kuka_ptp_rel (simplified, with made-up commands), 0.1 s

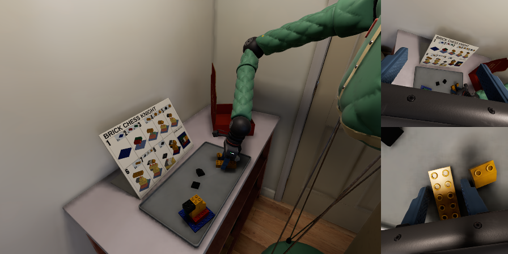R joints 72 25 -125 117 -147 62 -90, 513 8 845, 26 12 -96, 42 -91 0, 50. L joints 6 65 32 123 -88 84 28, 608 542 1471, 65 -41 -64, -15 -89 42, 110. Torso joints 915. Camera 264 652 1437, 48 -72 -50, -85 -53 -4

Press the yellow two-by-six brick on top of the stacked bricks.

R: PTP_REL {A1 -0.01, A2 -0.07, A3 0.00, A4 -0.16, A5 0.14, A6 -0.06, A7 -0.08}
R: GRIP(10.1)
